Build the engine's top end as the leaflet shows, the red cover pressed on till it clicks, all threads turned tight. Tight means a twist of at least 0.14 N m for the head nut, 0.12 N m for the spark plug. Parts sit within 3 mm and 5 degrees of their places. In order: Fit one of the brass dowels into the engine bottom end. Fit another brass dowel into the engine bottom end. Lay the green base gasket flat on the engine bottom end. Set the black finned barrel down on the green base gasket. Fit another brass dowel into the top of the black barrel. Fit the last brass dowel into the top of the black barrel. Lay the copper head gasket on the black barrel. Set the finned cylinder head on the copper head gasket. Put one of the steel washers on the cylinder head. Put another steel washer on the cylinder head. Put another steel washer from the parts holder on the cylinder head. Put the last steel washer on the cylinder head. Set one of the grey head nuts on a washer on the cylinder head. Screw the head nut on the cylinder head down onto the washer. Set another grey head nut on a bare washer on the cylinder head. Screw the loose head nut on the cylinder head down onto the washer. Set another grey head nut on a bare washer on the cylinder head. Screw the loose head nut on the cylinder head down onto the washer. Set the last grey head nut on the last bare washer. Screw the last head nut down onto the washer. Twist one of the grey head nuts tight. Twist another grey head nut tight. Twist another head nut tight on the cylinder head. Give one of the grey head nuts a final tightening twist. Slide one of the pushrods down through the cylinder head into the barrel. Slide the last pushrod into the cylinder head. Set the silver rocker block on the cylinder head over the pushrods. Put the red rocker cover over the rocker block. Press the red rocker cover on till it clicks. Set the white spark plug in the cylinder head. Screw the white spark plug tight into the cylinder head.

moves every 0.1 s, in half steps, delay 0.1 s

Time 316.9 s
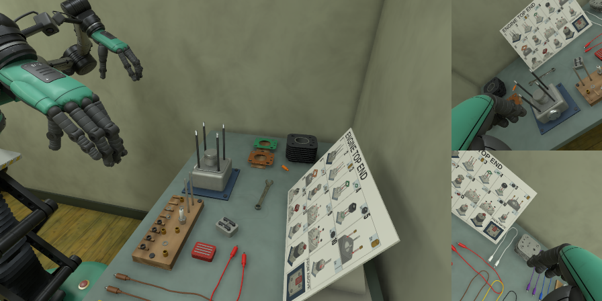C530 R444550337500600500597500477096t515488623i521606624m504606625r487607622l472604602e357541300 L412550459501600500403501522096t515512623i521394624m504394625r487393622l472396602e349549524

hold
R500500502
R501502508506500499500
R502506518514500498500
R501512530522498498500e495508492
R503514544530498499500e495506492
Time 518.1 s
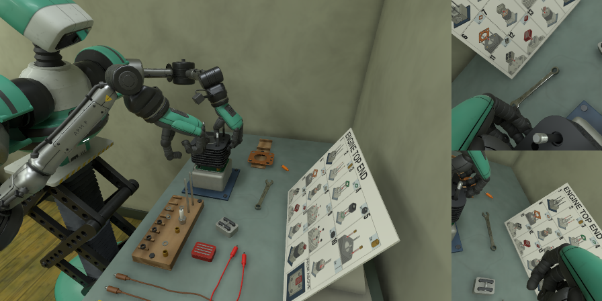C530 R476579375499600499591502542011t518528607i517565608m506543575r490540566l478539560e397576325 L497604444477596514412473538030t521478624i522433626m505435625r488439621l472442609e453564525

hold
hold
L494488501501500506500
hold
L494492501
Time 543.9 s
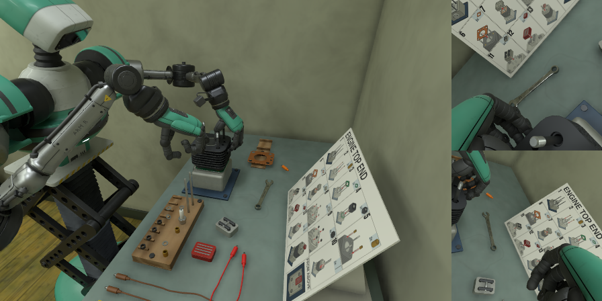C530 R475579375499600499591501542011t518528607i517565608m506543575r490540566l478539560e397576325 L498606444476596514411473537030t521478624i522433626m505435625r488439621l472442609e453567524

L498492498501502506500
hold
L498492498500502504500
L496492496500502504500
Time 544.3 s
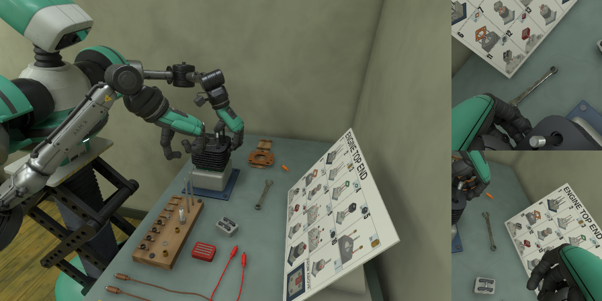C530 R476579376499600499591502542011t518528607i517565608m506543575r490540566l478539560e397576325 L497606444476596514412472539030t521478624i522433627m505435625r488439621l472442609e453567524

L498492498
hold
L498492500502498504500
L500494500502496504500
hold
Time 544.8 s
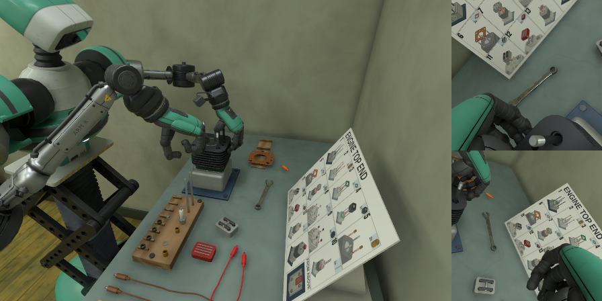C530 R476579376499600498591502542011t518528607i517565608m506543575r490540566l478539560e397576325 L497606444477596515412473539030t522478624i522433627m505435625r488439621l472442609e453567524

L498494500
L498494500501500506500
hold
hold
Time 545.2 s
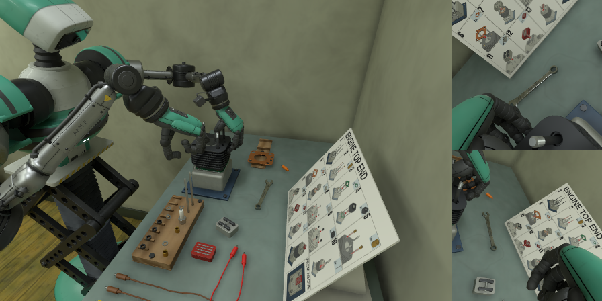C530 R476579376499600499591501542011t518528607i517565608m506543575r490540566l478539560e397576325 L497606444476596515412472538030t521478624i522433626m505435625r488439621l472442609e453567524

L498490500500498504500r500506498
L498488502500496504500
L498488504500494504500
L498488504500492504500
hold
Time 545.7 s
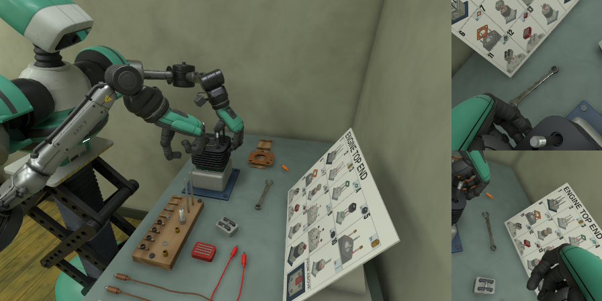C530 R476579375499600499591502542011t518528607i517565608m506543575r490540566l478539560e397576325 L497606444476596514411472537030t521478624i522433627m505435625r487439621l472442609e453567524

L500490504502494504500
hold
hold
hold
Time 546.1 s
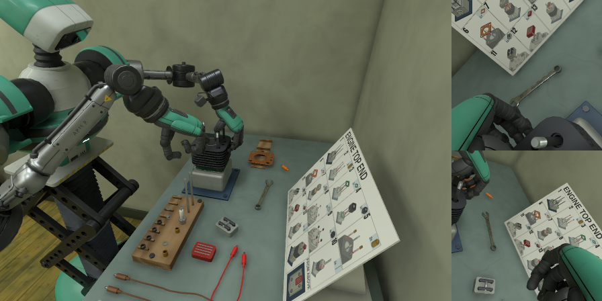C530 R476579375499600499591501542011t518528607i517565608m506543575r490540566l478539560e397576325 L497606444476596513410473534030t520478624i522433627m505434625r487438621l472442609e453567524

L498490502501500506500
L498490502501502506500
L498490500
L498490500502502504500
hold
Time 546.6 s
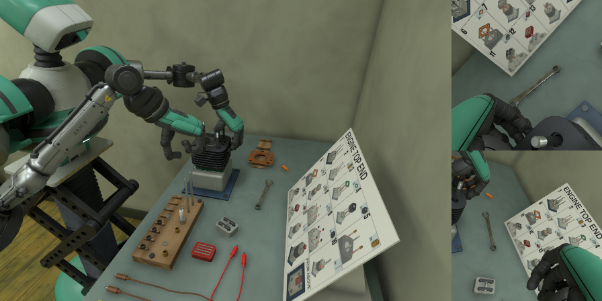C530 R476579375499600499591502542011t518528607i517565608m506543575r490540566l478539560e397576325 L497606444476596513411472536030t521478624i522433627m505434625r487438621l472442609e453567524

L498490500500502504500
L498490498501502506500
L498490498501504506500
hold
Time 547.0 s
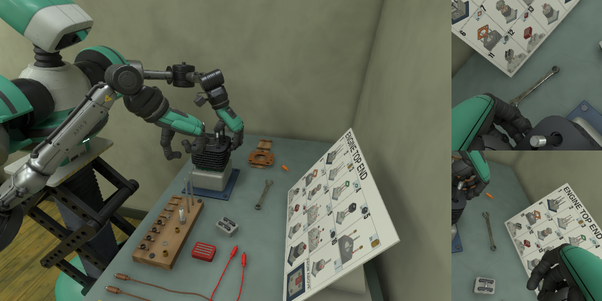C530 R476579376499600499591502542011t518528607i517565608m506543575r490540566l478539560e397576325 L497606444476596514411472537030t521478624i522433627m505434625r487438621l472442609e453567524

L498488500500502504500
L498488498500502504500
L498488498500504504500
hold
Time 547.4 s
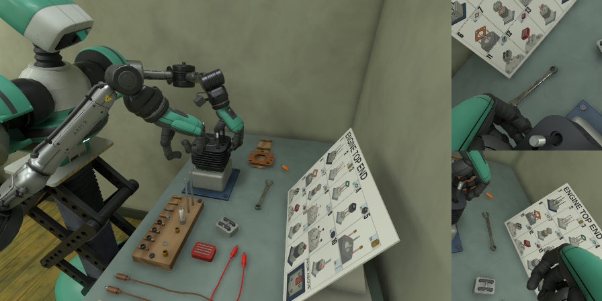C530 R476579376499600499591502542011t518528607i517565608m506543575r490540566l478539560e397576325 L497606444476596515412472539030t521478624i522432627m505435625r487439621l472442609e453567524

L498488498500504504500
L498488496500504504500
L498488496500504504500
L497488494500504504500
